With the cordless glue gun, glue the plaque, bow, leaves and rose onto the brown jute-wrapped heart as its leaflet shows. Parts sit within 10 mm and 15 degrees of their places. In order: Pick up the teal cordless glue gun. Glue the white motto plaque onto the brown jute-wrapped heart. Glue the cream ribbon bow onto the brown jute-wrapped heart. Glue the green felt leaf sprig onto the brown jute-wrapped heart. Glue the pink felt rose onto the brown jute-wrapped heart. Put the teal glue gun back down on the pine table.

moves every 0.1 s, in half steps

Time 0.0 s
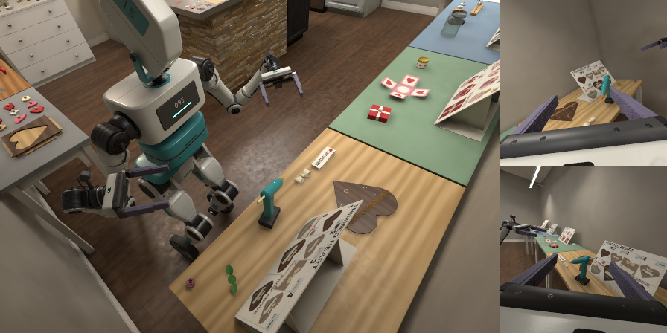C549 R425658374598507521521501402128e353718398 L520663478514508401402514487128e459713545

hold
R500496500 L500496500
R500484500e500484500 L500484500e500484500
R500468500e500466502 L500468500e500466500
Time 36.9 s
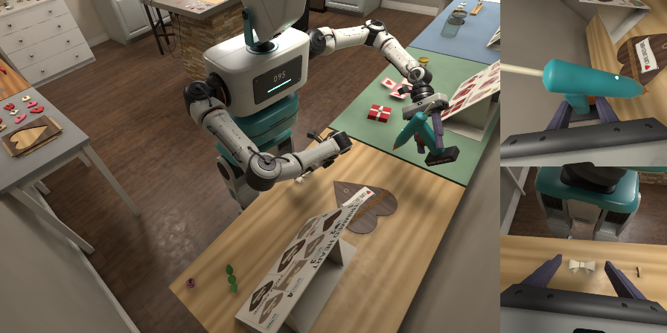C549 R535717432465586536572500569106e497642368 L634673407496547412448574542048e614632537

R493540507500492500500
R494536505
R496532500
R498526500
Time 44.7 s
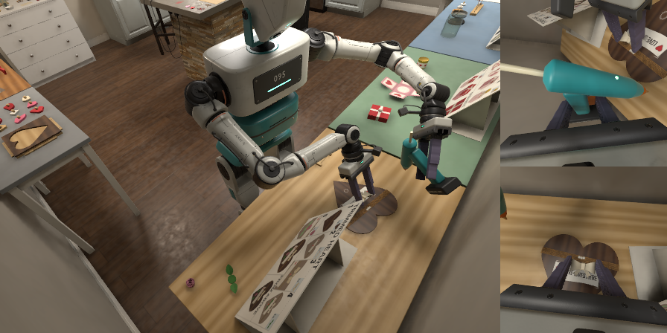C549 R590716389531587462423499436059e500656378 L620674379480559422503581559048e621639506

R549532466498522496500e540486534 L505482508499510492500
R524538483e521496522 L502490504e504492504
R507536493500502498500e509496507
R502528498e502498502
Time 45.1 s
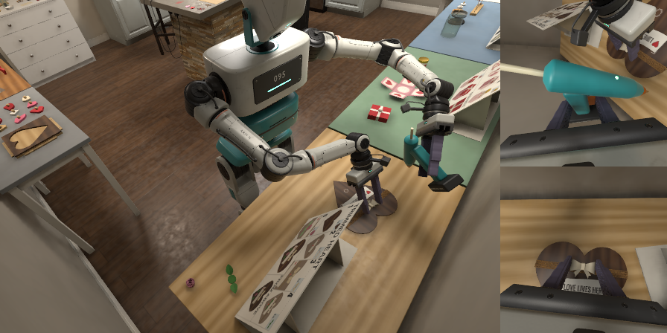C549 R594724385528587459419499442059e507654384 L620672380479559422507581559048e621638507

R500518500
R500508502
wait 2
R498502502
R498500502500500500530
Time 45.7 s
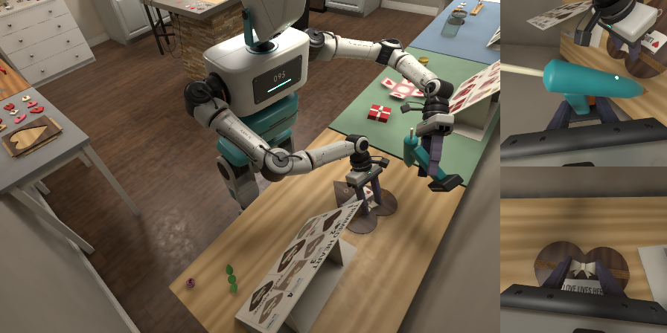C549 R594725385529587459419500442060e507654384 L620673380479559422507580559048e621638506

hold
hold
hold
hold
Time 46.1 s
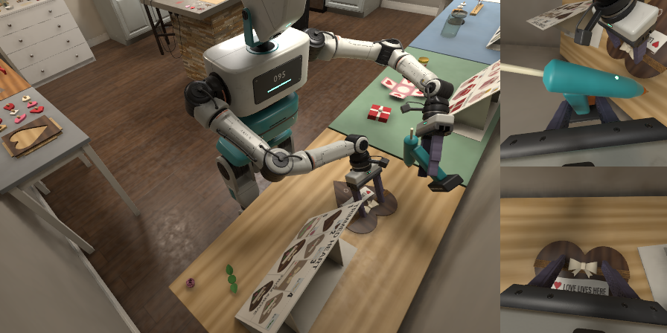C549 R594725386529587459419500442090e507654384 L620673380478559422507580559048e621638506

hold
R500496500
R500478498
R498458498500500500460
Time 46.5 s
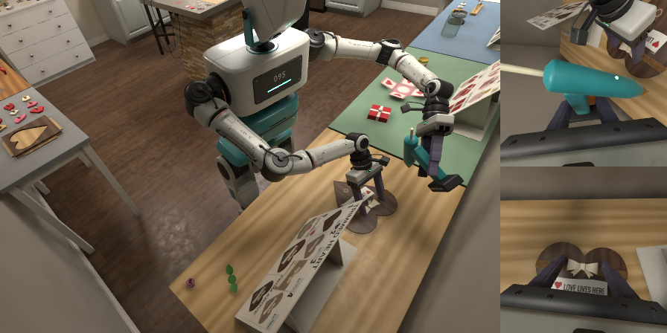C549 R594721385529587459419500442090e507653383 L620673380478559422507580559048e621638506

R484454502500492500500
R466458502500484502500
R438468501502470502500
R412476504502456502500
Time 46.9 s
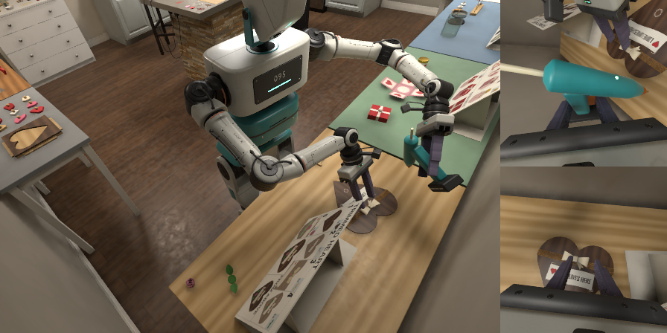C549 R584713386536587466430500428050e499650373 L620673380478559422507581559048e621638506

R394480506502448504500 L498498500500500498500
R384480509503444506500
R380480509503442506500
R380480509503442506500
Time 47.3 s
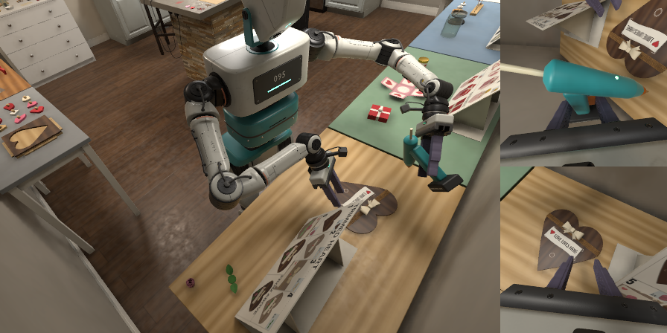C549 R558708388544588484467500406050e472645356 L620673380479559422507581559048e621638507

R379480511503442506500
R376478510503440506500e357444478
R376478510501440506500
R376480510500442504500
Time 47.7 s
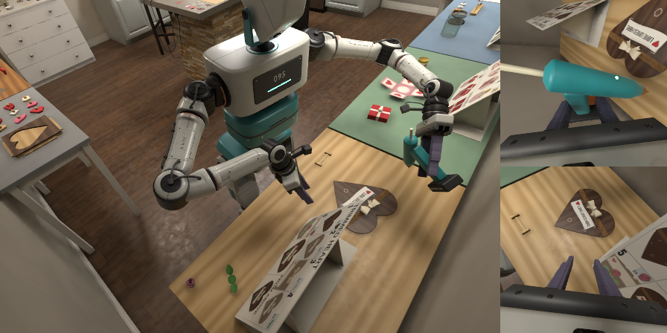C549 R531703390544590504511499401050e440635351 L620673380479559422507581559048e621638507

R378482505501442506500
R381482499501440506500
R388486488501440506500
R395490475498442504500
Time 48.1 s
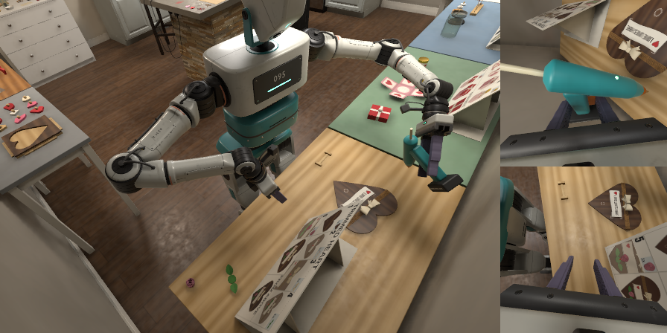C549 R506699388536591522553499415050e411626360 L620673380479559422507581559048e621638507

R405494458498442504500
R413500445498440504500
R422506428498440504500
R430512413498442504500
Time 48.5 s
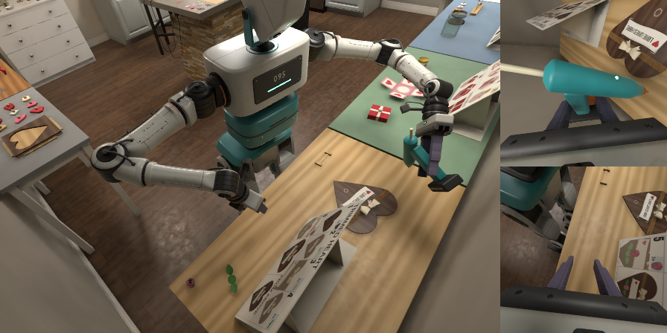C549 R488700375522592533584499446050e401624367 L620673380479559422507580559048e621638507

R439516400498442504500
R446520391496440502500
R447522385496440502500e545502467
R449522383494442503500e551502466
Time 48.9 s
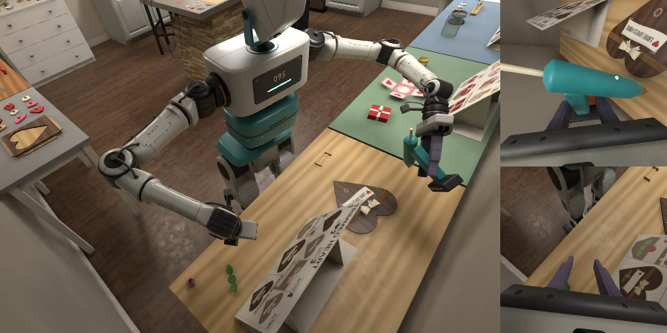C549 R476704351505593537599500488050e407625363 L620673380479559422507580559048e621638507

R449524383494444501500e551502468
R452530391496448500500
R462536412494456501500
R473540441494466503500
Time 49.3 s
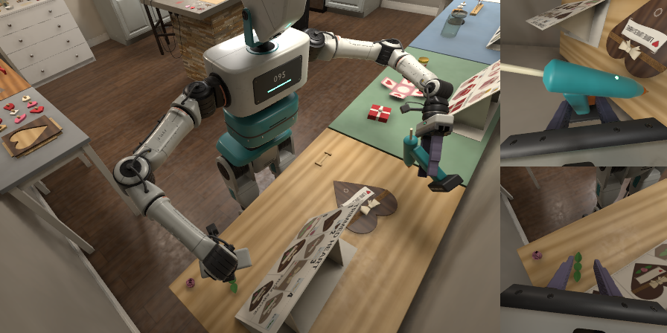C549 R467710331492594535597499524050e417626357 L620673380479559422507580559048e621638507

R484538468496480502500
R494534485
R497524494
R498514496
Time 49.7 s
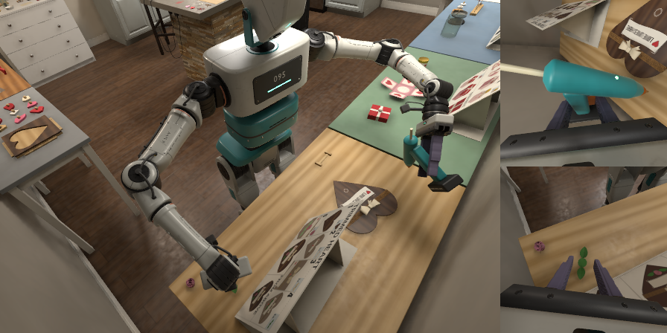C549 R465716328489594533595500530050e421629355 L620673380479559422507580559048e621638507

hold
R500504500
hold
hold
hold
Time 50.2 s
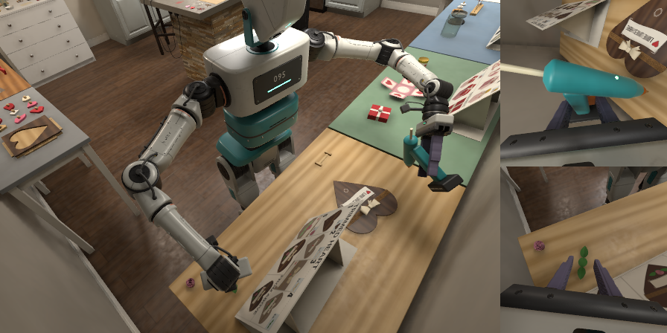C549 R465717328489594533595500530050e422629355 L620673380479559422507580559048e621638507

R498518504
R497536508
R497540508
R500534504
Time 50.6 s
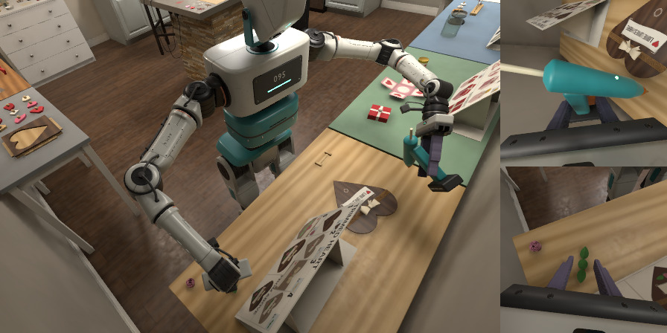C549 R465723329489594533595500530050e422631355 L620673380479559422507580559048e621638507

R500530502
R498526502
R500516500
hold
